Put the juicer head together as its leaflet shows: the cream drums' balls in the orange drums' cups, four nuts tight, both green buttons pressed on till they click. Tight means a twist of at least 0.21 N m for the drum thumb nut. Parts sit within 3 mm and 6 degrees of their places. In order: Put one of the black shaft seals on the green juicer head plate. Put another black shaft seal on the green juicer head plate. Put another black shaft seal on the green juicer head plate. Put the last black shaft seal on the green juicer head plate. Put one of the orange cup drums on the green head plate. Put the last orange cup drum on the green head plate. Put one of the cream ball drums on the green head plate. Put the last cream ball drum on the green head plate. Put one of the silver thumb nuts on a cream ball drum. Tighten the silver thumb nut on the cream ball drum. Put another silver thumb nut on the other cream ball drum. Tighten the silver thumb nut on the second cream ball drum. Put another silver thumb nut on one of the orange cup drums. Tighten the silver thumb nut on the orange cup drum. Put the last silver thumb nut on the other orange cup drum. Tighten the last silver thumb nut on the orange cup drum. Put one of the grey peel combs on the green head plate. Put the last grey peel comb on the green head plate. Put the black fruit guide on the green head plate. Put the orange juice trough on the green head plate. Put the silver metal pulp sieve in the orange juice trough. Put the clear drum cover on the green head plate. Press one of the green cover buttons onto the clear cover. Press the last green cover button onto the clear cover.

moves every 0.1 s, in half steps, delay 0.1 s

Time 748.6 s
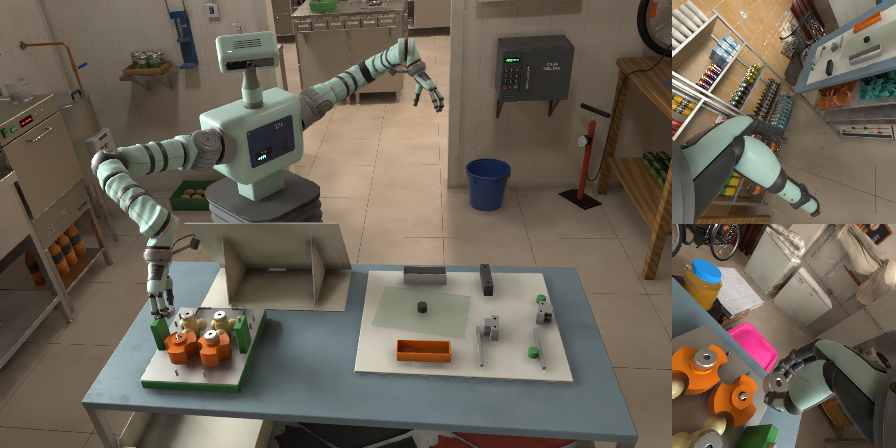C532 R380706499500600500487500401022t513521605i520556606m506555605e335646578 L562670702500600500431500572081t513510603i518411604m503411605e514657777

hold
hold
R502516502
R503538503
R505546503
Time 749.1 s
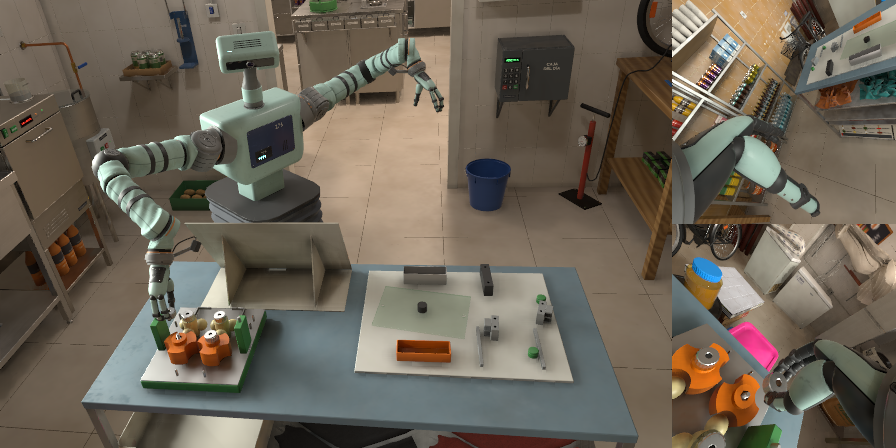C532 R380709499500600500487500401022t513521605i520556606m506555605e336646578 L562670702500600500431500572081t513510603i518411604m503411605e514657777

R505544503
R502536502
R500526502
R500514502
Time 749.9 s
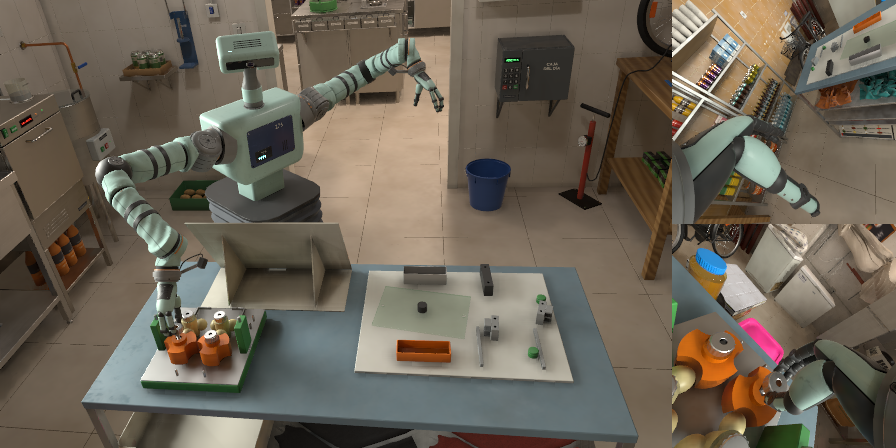C532 R381721499500600500487500401022t513521605i520556606m505556605e338651575 L562670702500600500431500572081t513510603i518411604m503411605e514657777

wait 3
R498498502
R495504503
R497506503
R498502502
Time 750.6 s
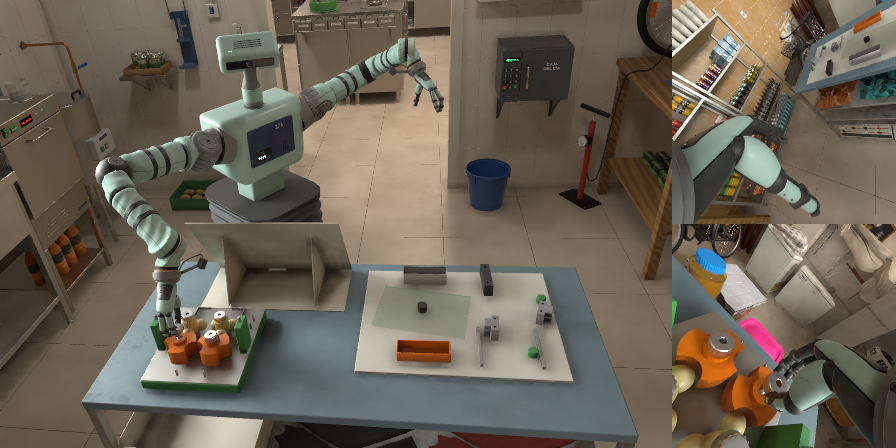C532 R381721499500600500487500401022t512521604i520556606m505555605e338651575 L562670702500600500431500572081t513510603i518411604m503411605e514657777

R498502502
R500506502
R500506502
R500506502
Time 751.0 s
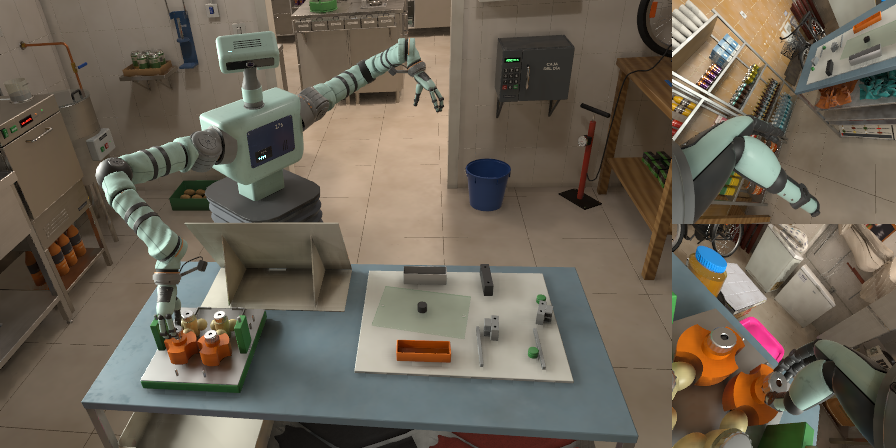C532 R381723499500600500487500401022t512521604i520556606m505555605e338651575 L562670702500600500431500572081t513510603i518411604m503411605e514657777

R500504502
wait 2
R500498502t501509498i499494498m500497499
Rt500503500i500498500m500499500
Rt500499500i500501500m500501500
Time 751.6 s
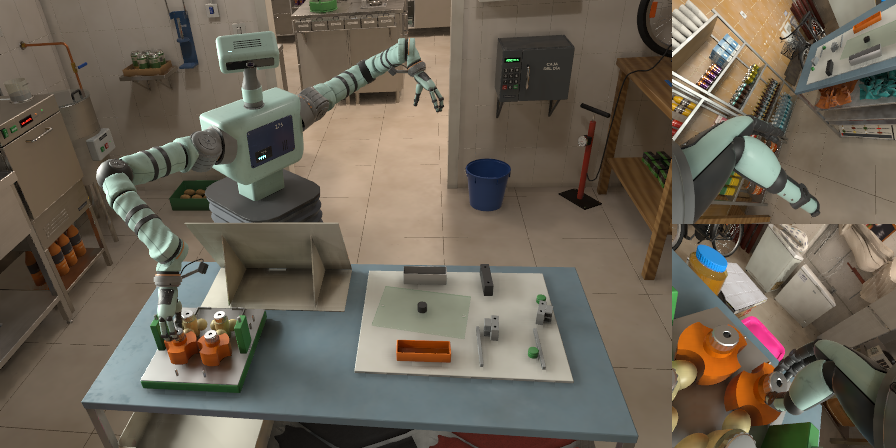C532 R381724499500600500487500401024t512520605i521557606m505556605e338652575 L562670702500600500431500572081t513510603i518411604m503411605e514657777

Rt500499500i500501500m500501500
Rt500498500i500502500m500502500
Rt500498500i500502500m500503500
Rt500497500i500503500m500504500
Ri500504500m500502500
Rt501499500i500502500m500501500
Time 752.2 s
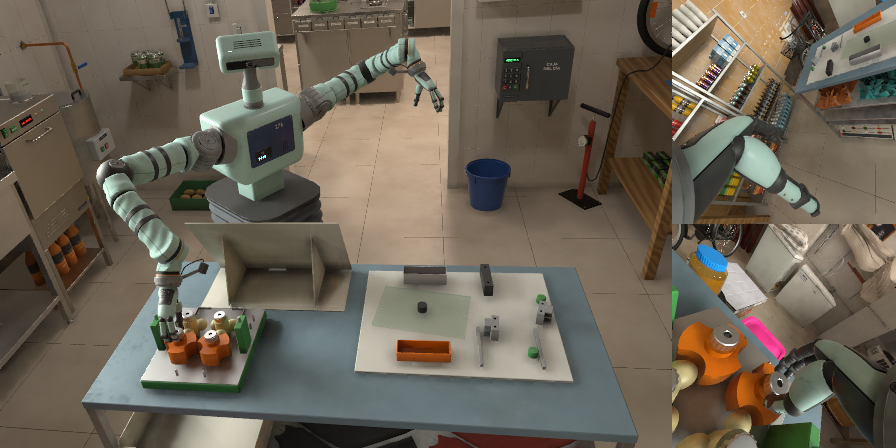C532 R381725499500600500487500401030t512517605i521560606m505560605e338652575 L562670702500600500431500572081t513510603i518411604m503411605e514657777

hold
R498498502t501501500i499500499
R500500502t500501500
R503502505m501501500
R520500513
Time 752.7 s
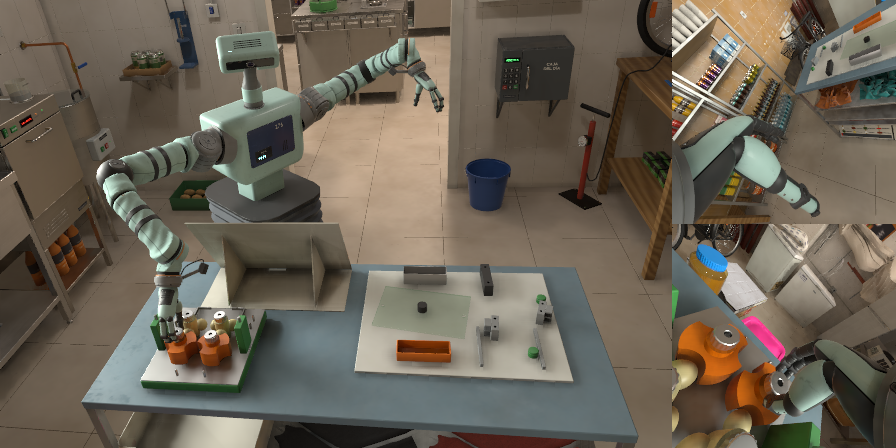C532 R381725499500600500487500401031t513517605i520561605m505560605e338652575 L562670702500600500431500572081t513510603i518411604m503411605e514657777

R532498520
R509498514
R476496507i500499500m500494499
R457496511m499492499
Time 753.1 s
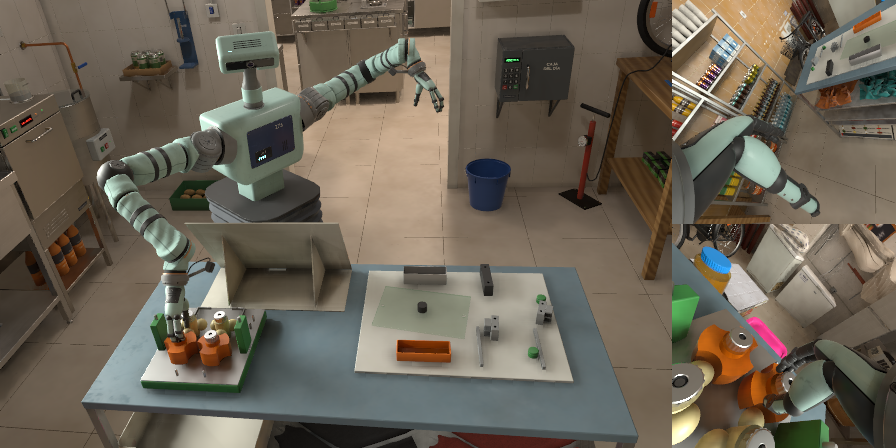C532 R384725502500600500487500401034t513518605i520562605m506567606e339652574 L562670702500600500431500572081t513510603i518411604m503411605e514657777

R452496514500500500500m499491498
R466496488m499492498
R488498462i499492500m500499500
R513498468i500497500m500502501
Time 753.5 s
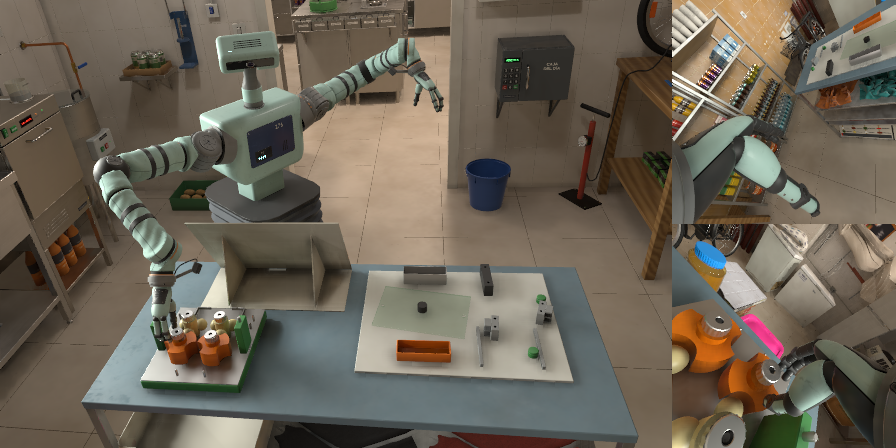C532 R376725500500600500487500401030t513518605i520562605m505558604e336650577 L562669702500600500431500572081t513510603i518411604m503411605e514657777

R533498489i500499500
R540496495i500501500
R540496495t506503500m500501500
R531496517t508507500
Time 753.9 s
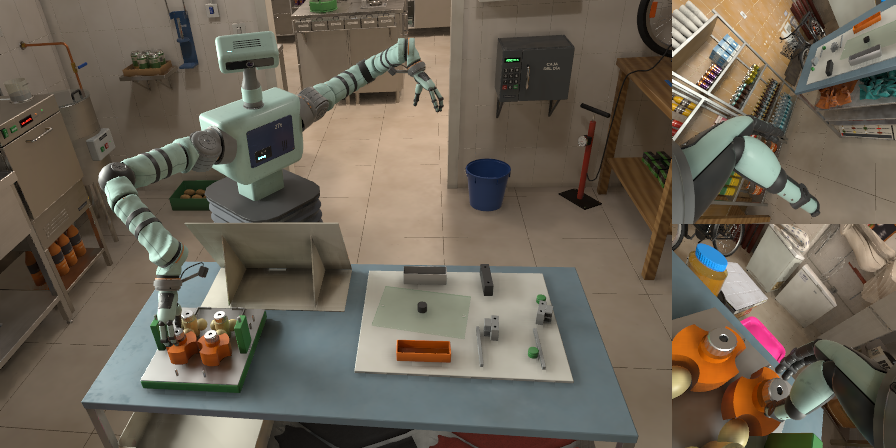C532 R382725497500600500487500401036t508511605i520560605m505560605e340654573 L562669702500600500431500572081t513510603i518411604m503411605e514657777

R517498541t506508499
R489496532t501502500
R462494512t499500500
R450498511m499495499
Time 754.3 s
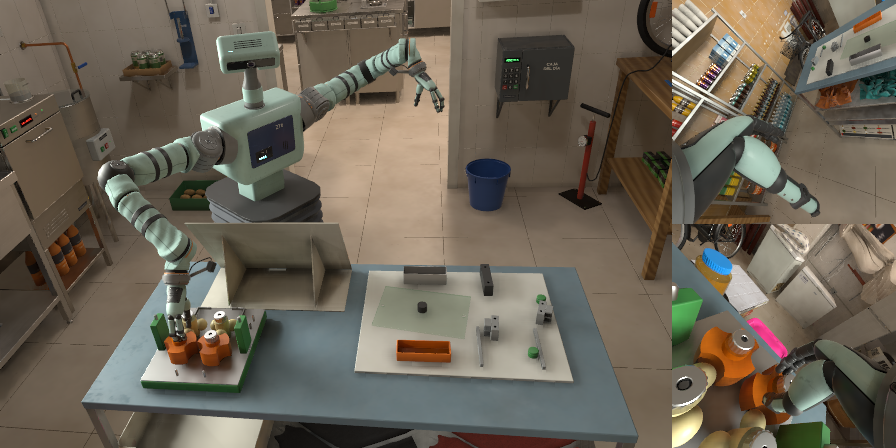C532 R384725502500600499487499401032t514519604i520561605m506566606e339653574 L563670702500600500431500572081t513510603i518411604m503411605e514657777

R452498512m499493498
R466498488m499493498
R488496462i499492499m500499500
R515496469i500497500
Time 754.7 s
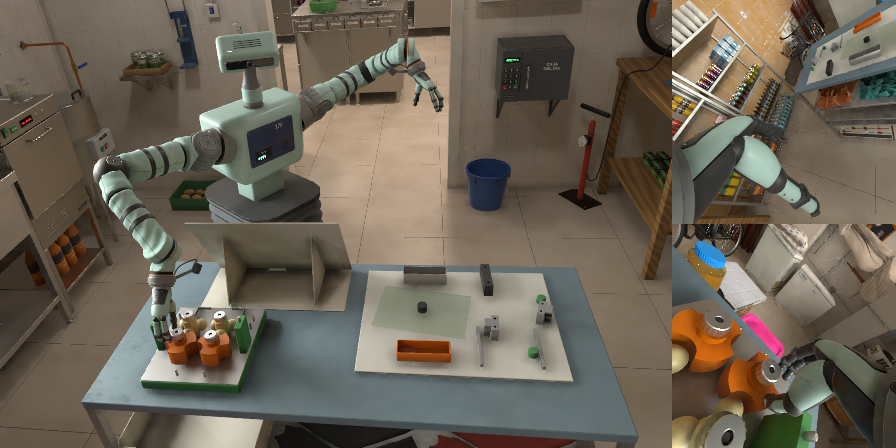C532 R376725500500600500487500401030t513518605i520562606m505560605e336651577 L562669702500600500431500572081t513510603i518411604m503411605e514657777

R533498489
R540498495i500501500m500501500
R540498495
R531498517t507507500
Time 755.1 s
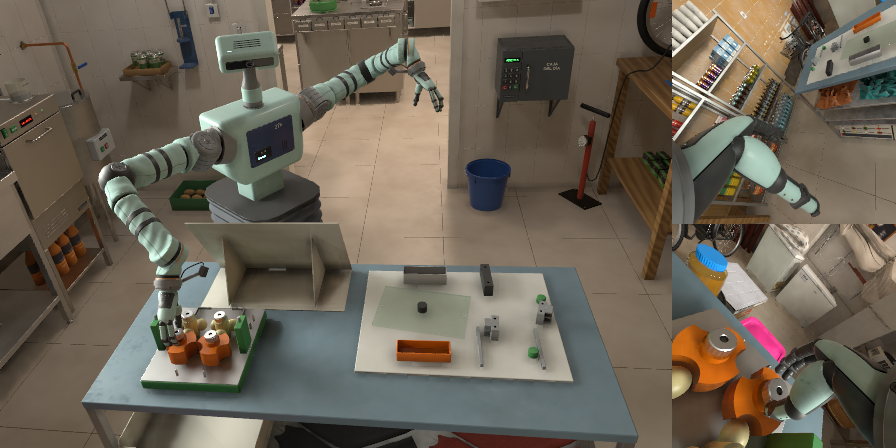C532 R383725497500600500487500401036t509512605i520560605m505561605e340654573 L562669702500600500431500572081t513510603i518411604m503411605e514657777

R515498540t505507499
R487496532t501502500
R460496512t499500500
R450496511m499495499
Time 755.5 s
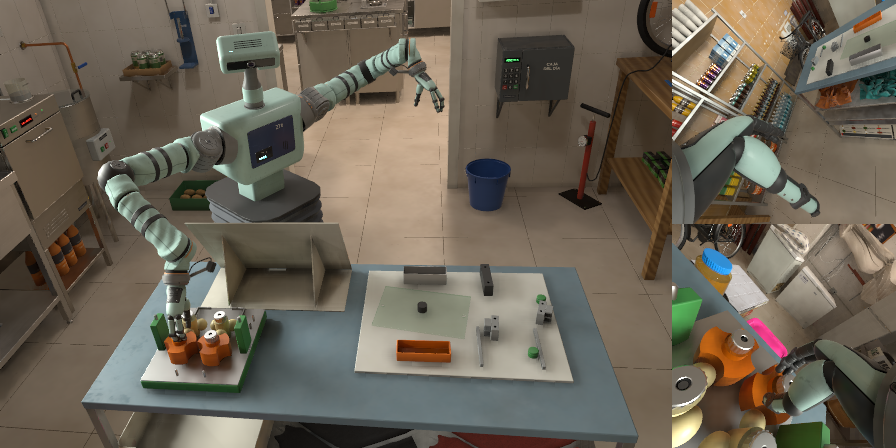C532 R384725501500600499487499401032t514519604i520561605m506566606e339653574 L563670702500600500431500572081t513510603i518411604m503411605e514657777

R454496514m499493499
R468498489m499494499
R488498460i498492499m500499500
R513496468i499497500
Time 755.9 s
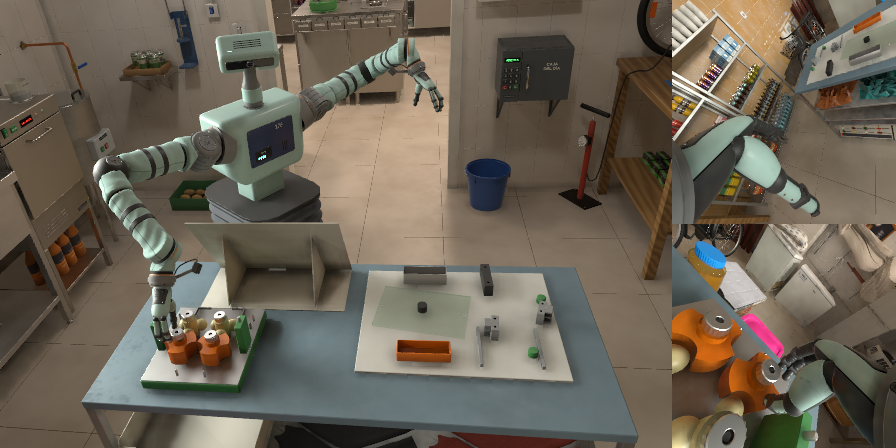C532 R377725501500600500487500401031t513518604i520563606m505560605e336651577 L562669702500600500431500572081t513510603i518411604m503411605e514657777

R533498489i500499500
R540498495m500501500
R540496495t506503500i500501500
R531496515t508507500
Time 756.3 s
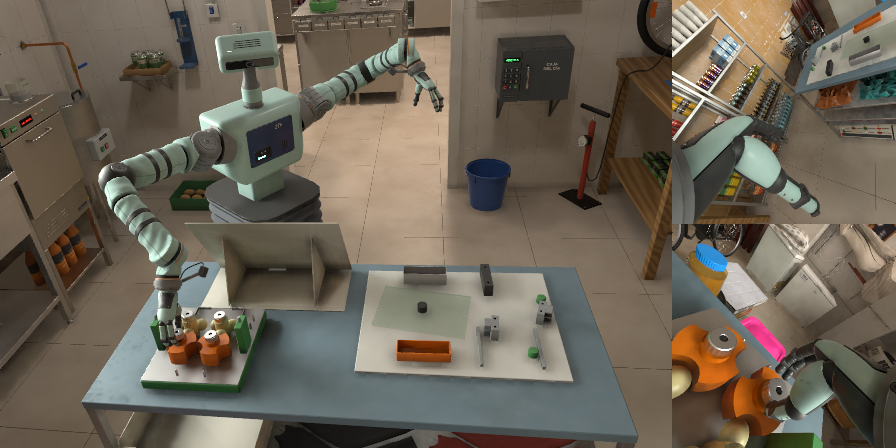C532 R382725497500600500487500401036t508512605i520560605m505561605e340654573 L562669702500600500431500572081t513510603i518411604m503411605e514657777

R516498538t505507500
R489498532t501502500
R462496514t499500500
R450496513
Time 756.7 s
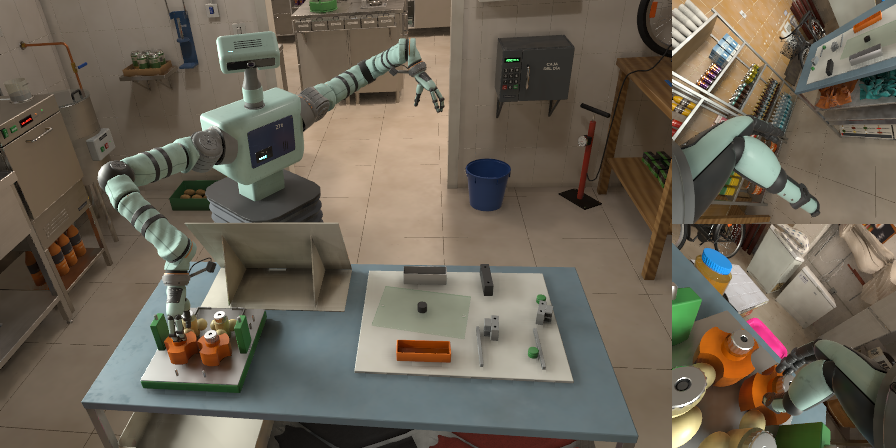C532 R384725501500600499487499401032t514519605i520561605m506566606e339653574 L563670702500600500431500572081t513510603i518411604m503411605e514657777

R452498514m499493499
R468498487i499494500m500494499
R488496460i499492499m500498500
R515496469i500497500m500501500
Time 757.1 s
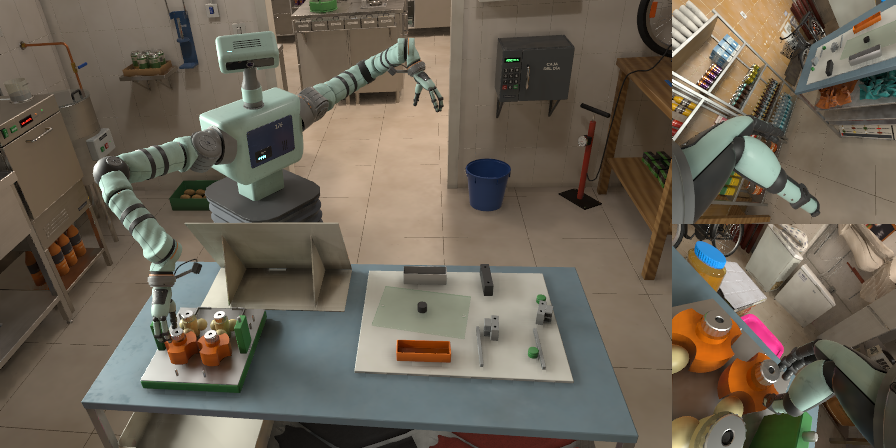C532 R376725500500600500487500401030t513518604i520562606m505560605e336651577 L562669702500600500431500572081t513510603i518411604m503411605e514657777

R533498491
R540498495i500501500m500501500e522504484
R541498493e522508484
R531496515t507507500
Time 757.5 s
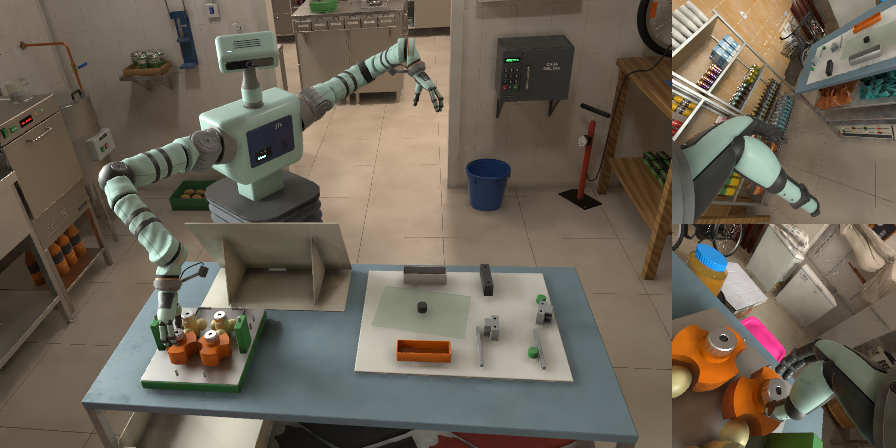C532 R383725497500600500487500401037t508511605i520560605m505561605e340654573 L562669702500600500431500572081t513510603i518411604m503411605e514657777

R516498540t505507500
R489496532t501502500
R462496514t499500500
R450498511m499496499
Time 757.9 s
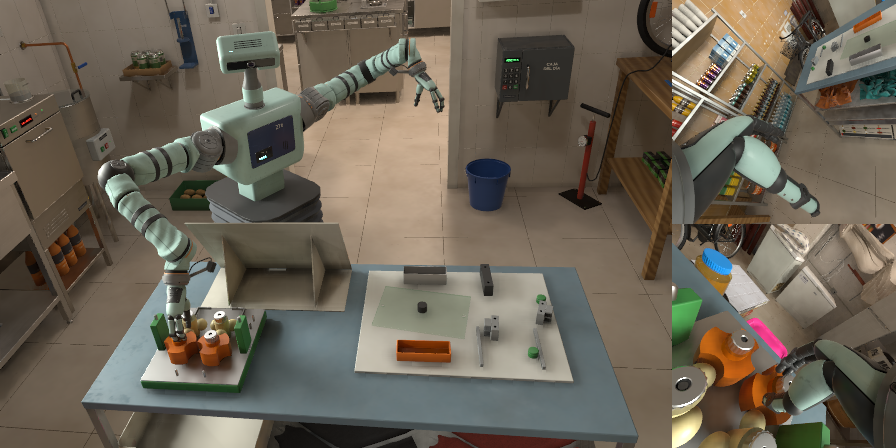C532 R384725501500600499487499401032t514519605i520561605m506566606e339652574 L563670702500600500431500572081t513510603i518411604m503411605e514657777

R452498512m499493499
R466498488i499494500m499493499
R488496462m500498500
R515496469i500497500m500501500
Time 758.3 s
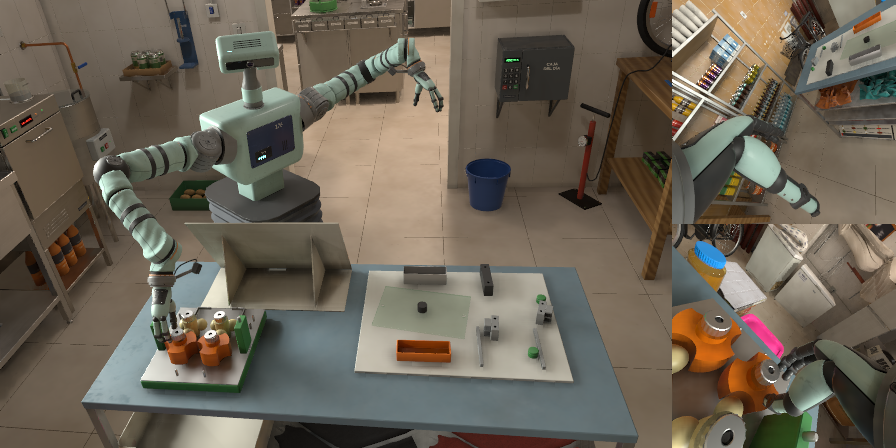C532 R376725500500600500487500401030t513518605i520562606m505560605e336650577 L562669702500600500431500572081t513510603i518411604m503411605e514657777

R533498489i500500499
R540498495i500501500
R540496495t506503500i500501500
R531498517t508507500
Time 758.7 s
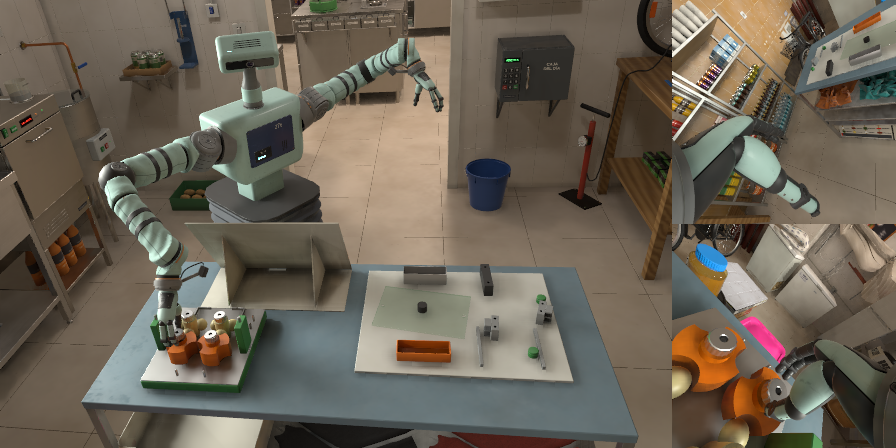C532 R381725497500600500487500401036t507512604i520560605m505561605e340654573 L562669702500600500431500572081t513510603i518411604m503411605e514657777

R515500540t505507499
R487496532t501502500
R462494512t499500500
R450496511m499495499
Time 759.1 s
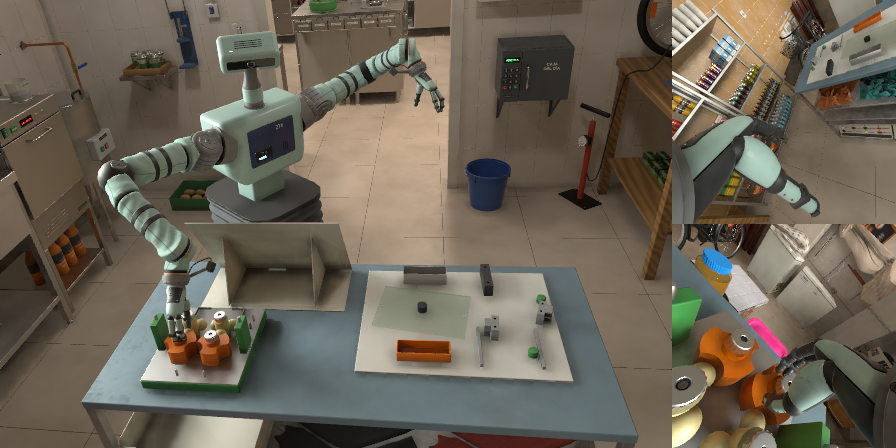C532 R384725501500600499487499401033t514519604i520561605m506566606e339652574 L563670702500600500431500572081t513510603i518411604m503411605e514657777

R452498514m499493499
R468498489i499495499m500494498
R490496461i498492499m500499500
R515496469i499497500
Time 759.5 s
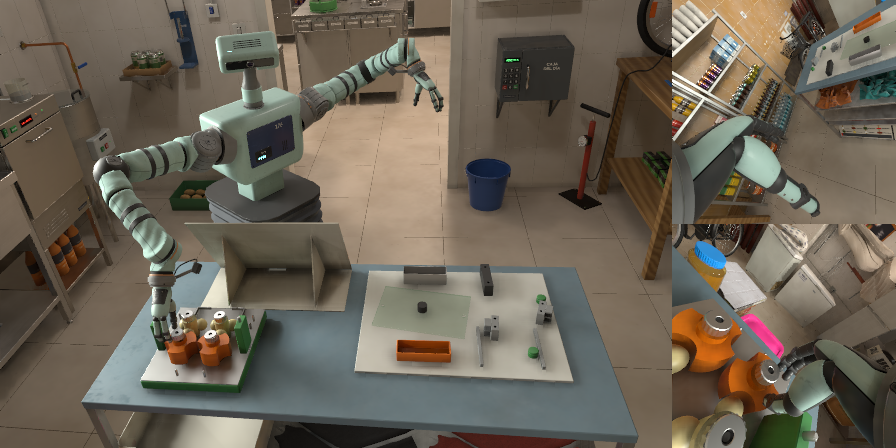C532 R376725500500600500487500401030t513518604i520562605m505560605e336650577 L562669702500600500431500572081t513510603i518411604m503411605e514657777

R533498489i500499500
R538498494i500501500m500501500
R538498494
R531498515t507507500i500501500
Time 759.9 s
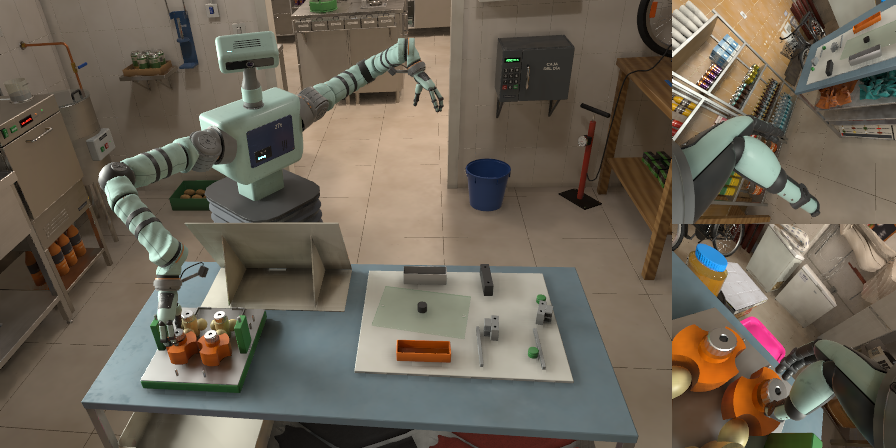C532 R381725497500600500487500401036t507512604i520560605m505561605e340654573 L562669702500600500431500572081t513510603i518411604m503411605e514657777

R518498539t505508500
R488496534t501503500
R464494512t499500500
R469496503m499495499
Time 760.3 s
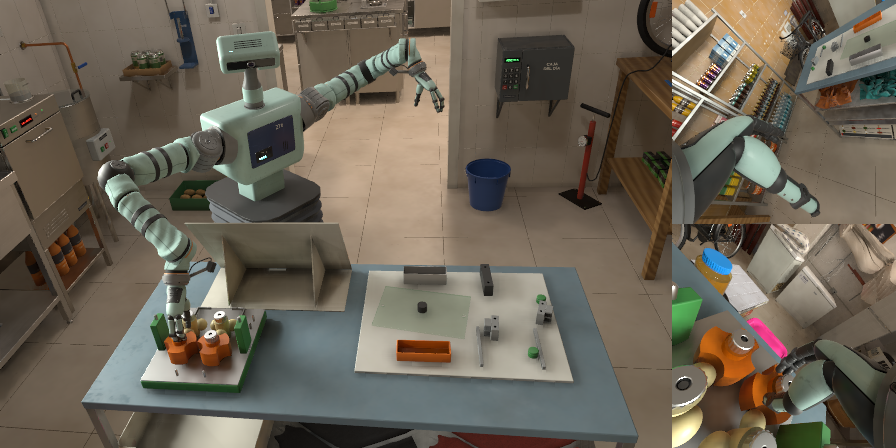C532 R384725502500600499487499401032t514519605i520561605m506567606e339653574 L563670702500600500431500572081t513510603i518411604m503411605e514657777

Rm499493499
Rm499493499
Ri500497500m499493498
Ri499496500m500493498
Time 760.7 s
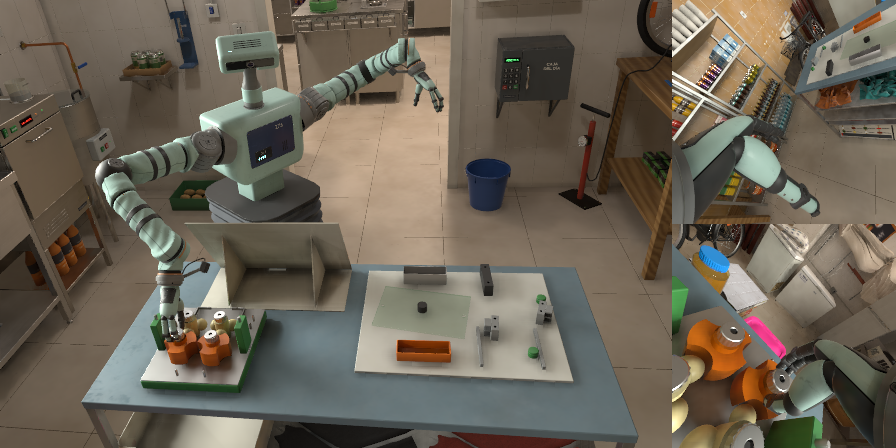C532 R381725501500600500487500401033t513518605i520564605m505564606e337652575 L562669702500600500431500572081t513510603i518411604m503411605e514657777

Rm500493498
R492498508i499495500m500492498
R476498515i499495499
R465496511i499494499m500492498
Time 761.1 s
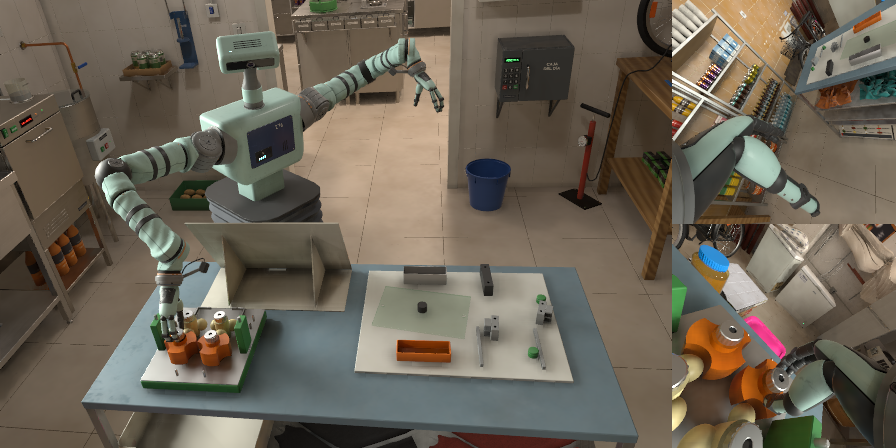C532 R381725501500600500487500401033t513518605i520564606m505563606e337651576 L562670702500600500431500572081t513510603i518411604m503411605e514657777

R475498484i499491498
R494498462i499491499m500503501
R518498473i500499500m500505501
R533498491i500503501
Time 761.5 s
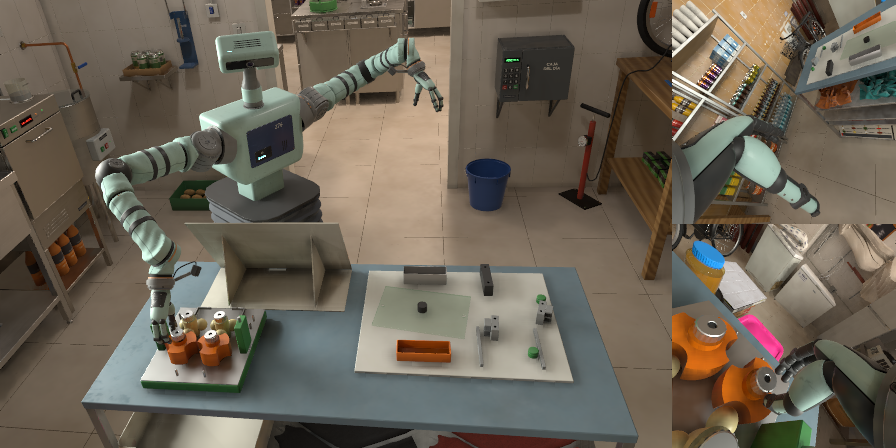C532 R377725497500600500487500401027t512518605i520557605m505557604e337652575 L562669702500600499431500572081t513510603i518411604m503411605e514657777

R539496492
R540496497t506503500
R530496523t508508500
R514498540
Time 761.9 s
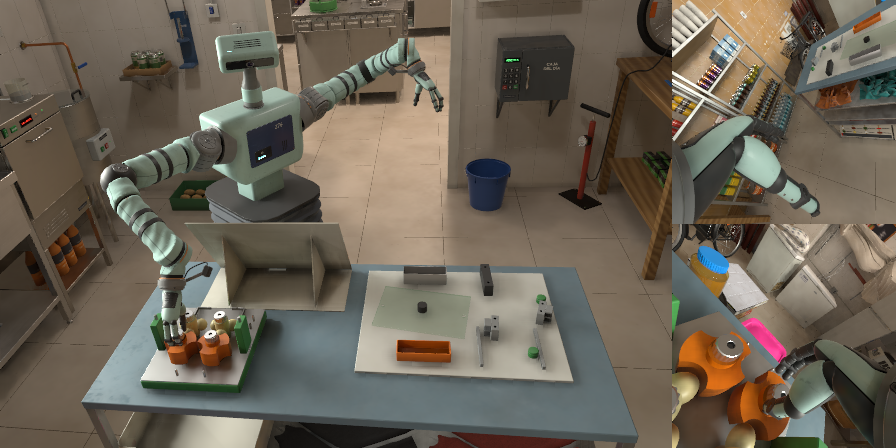C532 R385725497500600500487500401033t512515605i520560606m505561605e341655572 L562670702500600500431500572081t513510603i518411604m503411605e514657777

R484496527t501502500
R459496511t499500500
R448498513
R455496510m499493499
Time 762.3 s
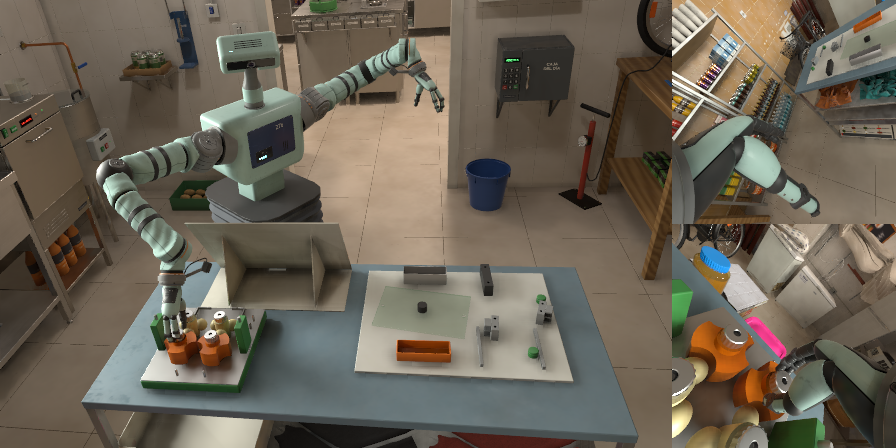C532 R381725502500600499487499401034t514518605i520564606m506565606e338652575 L563670702500600500431500572081t513510603i518411604m503411605e514657777

R471498483i499494499
R494496462i499493499m500499500
R518496473i500498499m500501500
R535498491
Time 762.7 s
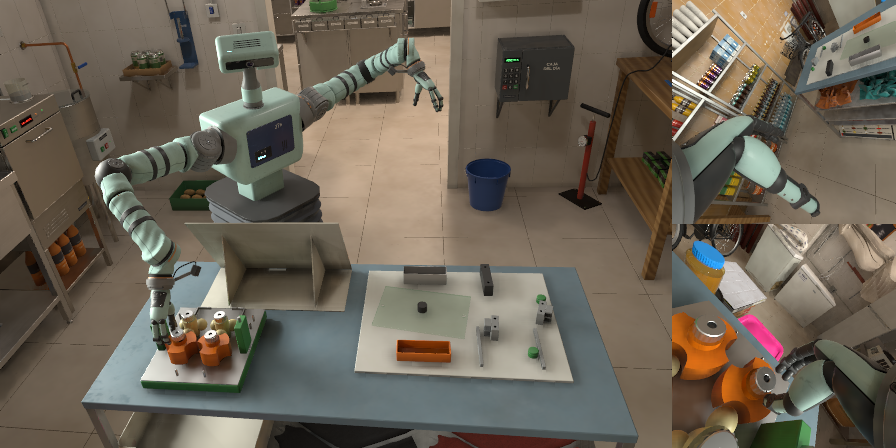C532 R377725498500600500487500401030t513518605i520560605m505560605e337652575 L562669702500600500431500572081t513510603i518411604m503411605e514657777

R541498493i500501500
R538496496t506504500
R528498523t507508499
R511498541t504507499
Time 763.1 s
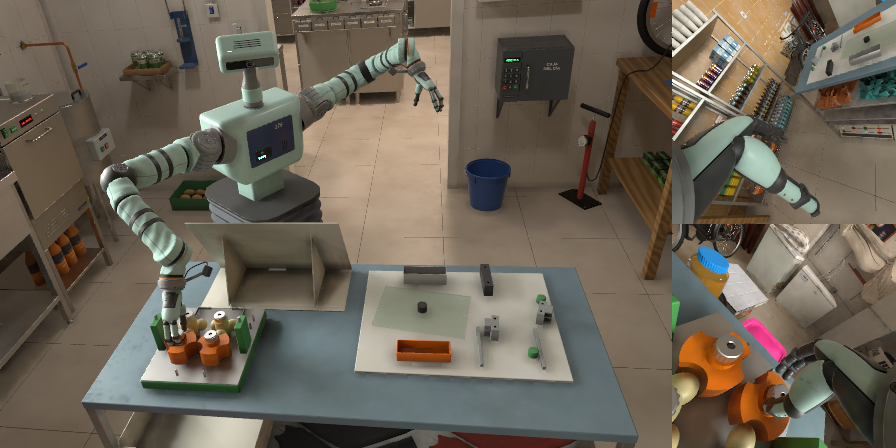C532 R385725497500600500487500401033t512515605i520561605m505561605e341655572 L562670702500600500431500572081t513510603i518411604m503411605e514657777

R481496529t501502500
R459496511t499499500
R450498513m499494499
R455498510i500499500m499493499
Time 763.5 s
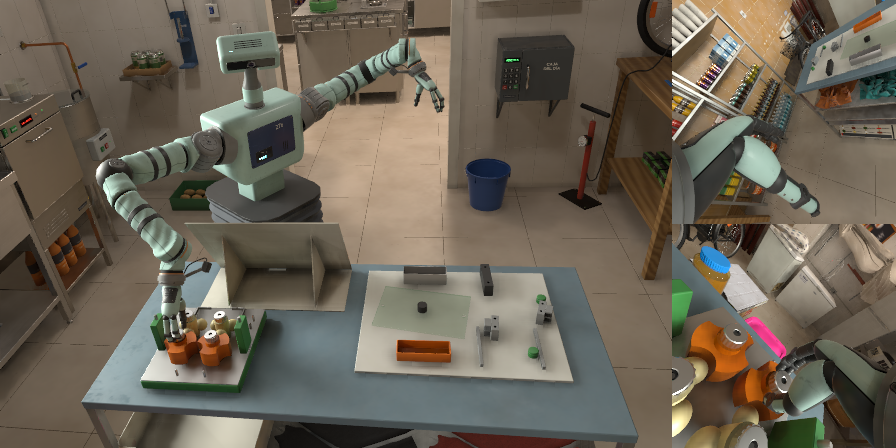C532 R381725502500600499487499401034t514519604i521564605m506566606e337652575 L563670702500600500431500572081t513510603i518411604m503411605e514657777

R471498481i499493499m500495499
R495496460i499493499m500499500
R520498474i500498500m500501500
R535498491e520508484
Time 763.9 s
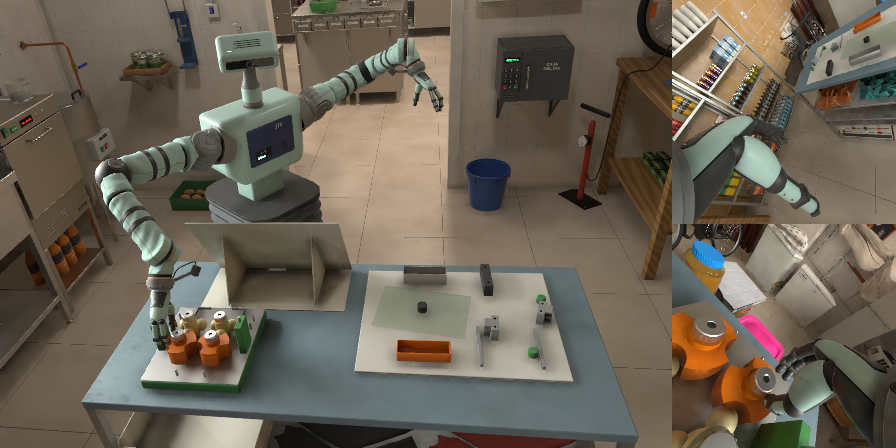C532 R377725497500600500487500401030t513517604i520560605m505560605e337652575 L562669702500600500431500572081t513510603i518411604m503411605e514657777

R538496494e522508482
R538496496t506504501i500501500e520506486
R530498521t507508500e505498497
R511498541t504507500
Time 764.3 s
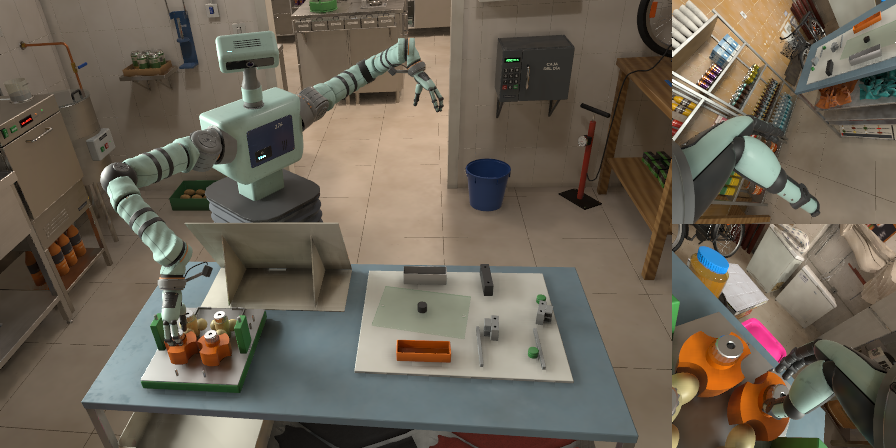C532 R385725497500600500487500401033t512515605i520561605m505561605e341654572 L562670702500600500431500572081t513510603i518411604m503411605e514657777

R481496529t500502500
R459496511
R450498513t498499500m499495499
R455496510t499499500m499493499
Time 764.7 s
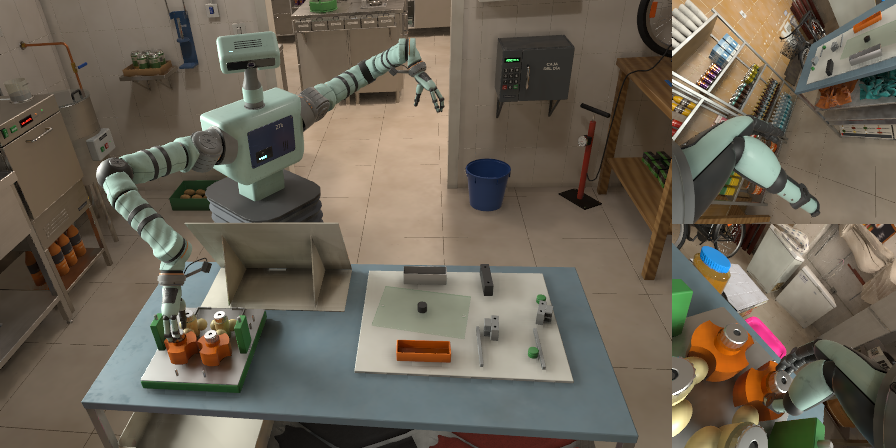C532 R381725502500600500487500401034t513519605i521564605m506566606e338651575 L563670702500600500431500572081t513510603i518411604m503411605e514657777

R471498481i498494500m500494499
R492496461i498492500m500499500
R518496473i500497500m500501500
R535498491i501500500
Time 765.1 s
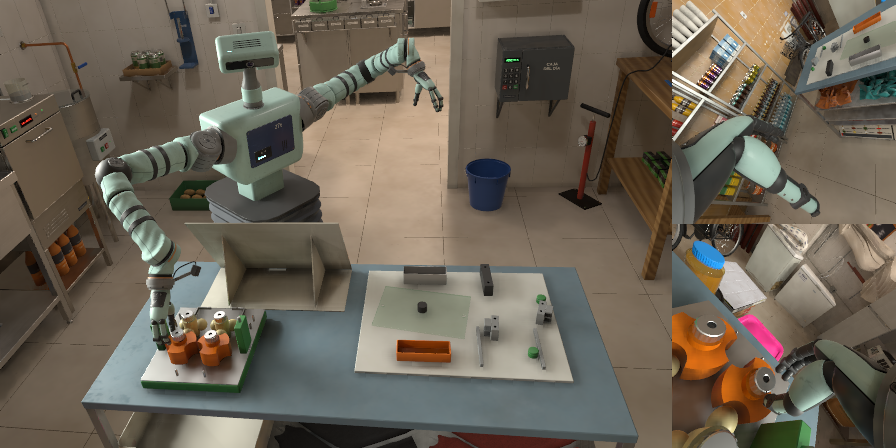C532 R377725497500600500487500401029t512518605i520560606m505560605e338651575 L562669702500600500431500572081t513510603i518411604m503411605e514657777

R541498493i500501500
R539496499t508502500i500501500
R534496522t512506500
R516498540t508508500
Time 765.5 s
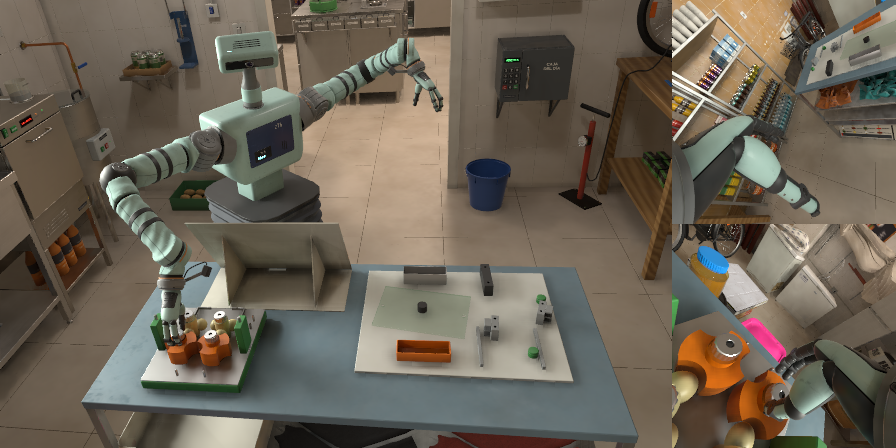C532 R383725497500600500487500401036t508512605i520561606m505561605e341654572 L562669702500600500431500572081t513510603i518411604m503411605e514657777

R483498529t501503500
R459496511t499500500
R446496512t498499500m499495499
R453498510m499492499
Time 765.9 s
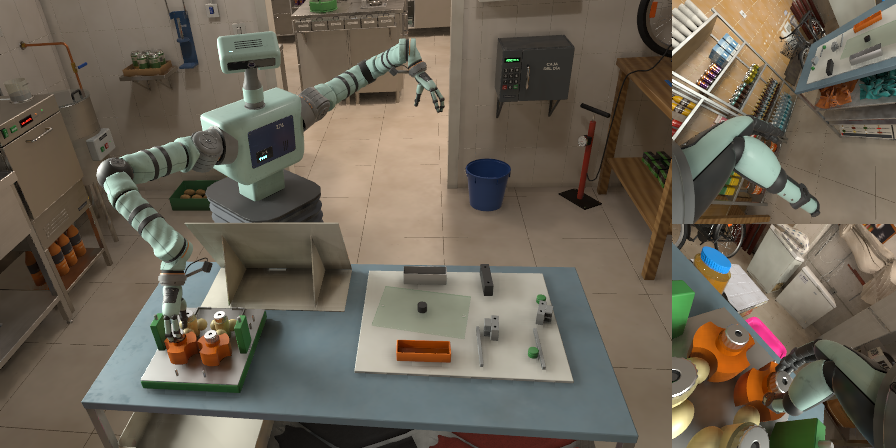C532 R382725502500600499488499401034t514518604i521563606m506566606e338651575 L563670702500600500431500572081t513510603i518411604m503411605e514657777

R469498483i498494499m500493499
R492496461i498492499m500499500
R519496471i499498500m500501500
R535498489t499500500m500502500
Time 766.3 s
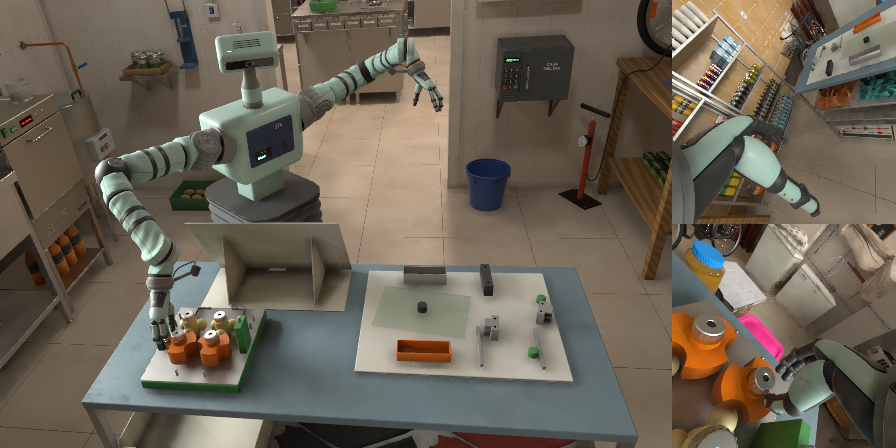C532 R377725498500600500487500401029t513518604i520560605m505559605e337652575 L562669702500600500431501572081t513510603i518411604m503411605e514657777

R541496493t502501500i500501500
R539496499t506504500
R532496524t510508500
R514498540t507508500
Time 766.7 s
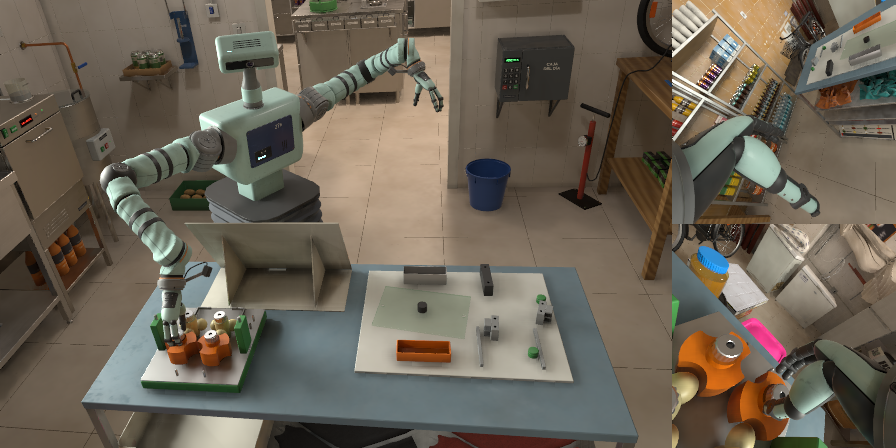C532 R385725497500600500487500401033t511515605i519561605m505561605e341654572 L562669702500600500431500572081t513510603i518411604m503411605e514657777

R481498529t501502500
R459496511
R448496513t498498500
R453498510m498493499
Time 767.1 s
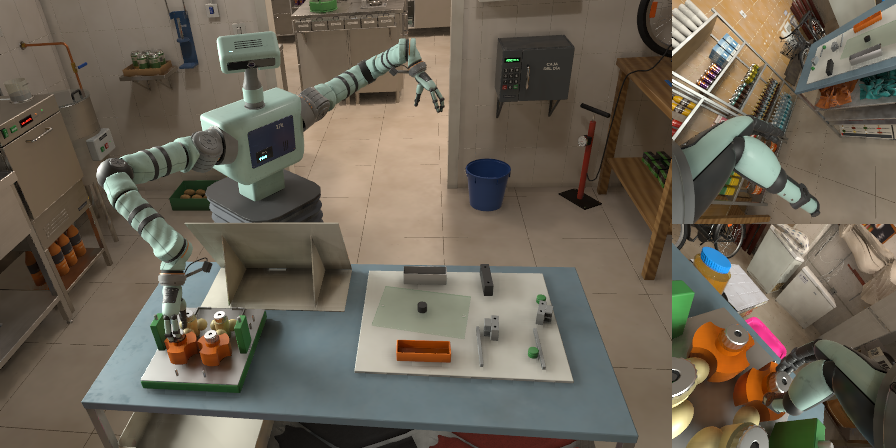C532 R383725501500600499488499401033t514519604i520561605m507567606e338651575 L563670702500600500431500572081t513510603i518411604m503411605e514657777

R469498483t499499500m499493499
R492496461i499493499m500498500
R518498473i500498500m500501500
R535498491
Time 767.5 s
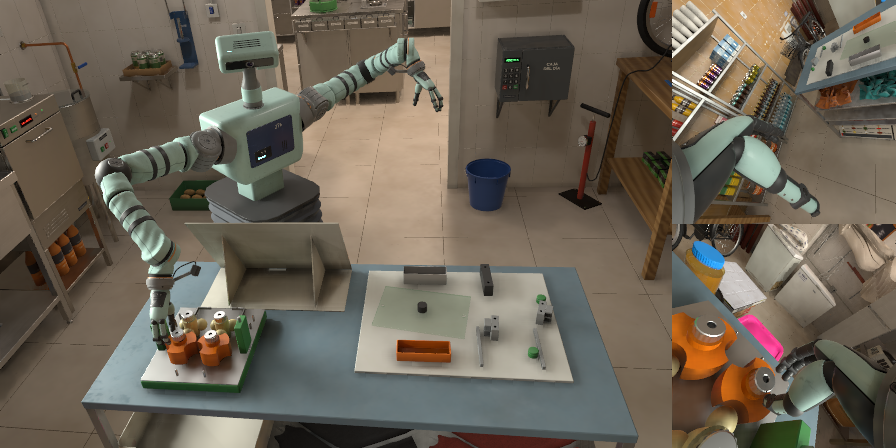C532 R377725498500600500487500401030t513517604i520561605m505559605e337652575 L562669702500600499431501572081t513510603i518411604m503411605e514657777

R541496493m500501500
R532496495t506504500
R504498511t508508500
R482498525t505509500
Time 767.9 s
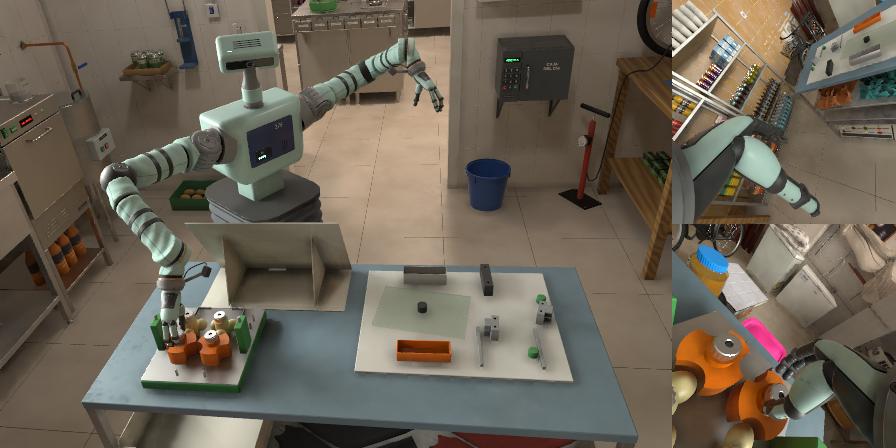C532 R384725497500600500487500401034t512514605i520561605m505561605e341654572 L562670702500600500431500572081t513510603i518411604m503411605e514657777

R483498519
hold
R497496503t499499500
Rt498503500i500496500m500496500
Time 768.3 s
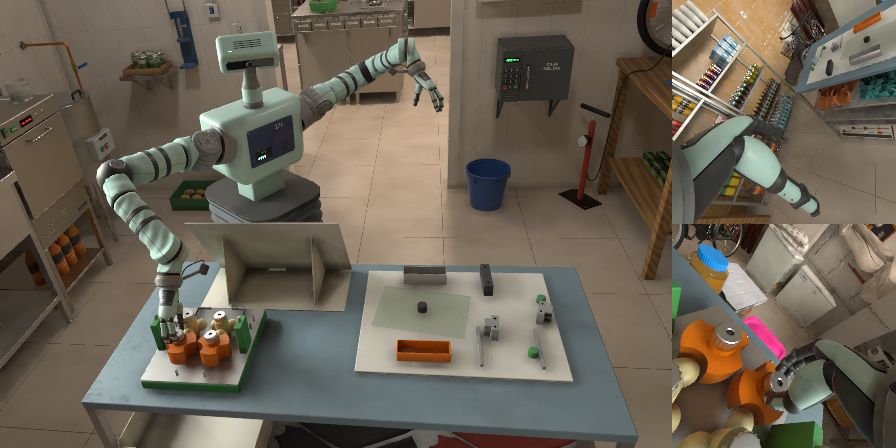C532 R381726500500600500487500401028t515520605i520561605m505561605e338652574 L562669702500600500431500572081t513510603i518411604m503411605e514657777

Rt498505500i500495500m500495500
Ri500495500m500495500
Rt500503499i500498499m500499499
Rt501515495i499493498m500494497
Rt502526490i498487496m500488495
